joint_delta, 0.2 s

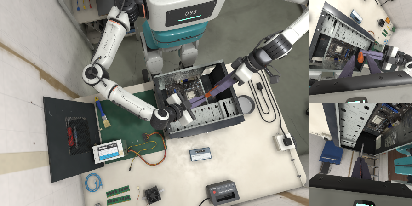R joints 83 40 -82 85 138 -67 -71, 468 -14 1019, -22 82 -53, -96 -27 0, 4. L joints 116 41 -98 106 -62 62 98, 454 35 1084, 14 -51 -85, 54 -68 50, 44. Torso joints 346. Base. Camera 609 -260 1802, -22 5 -97, 25 97 -1

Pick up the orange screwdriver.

R500500500500501500500497 L502485474504490469511500 B500500500
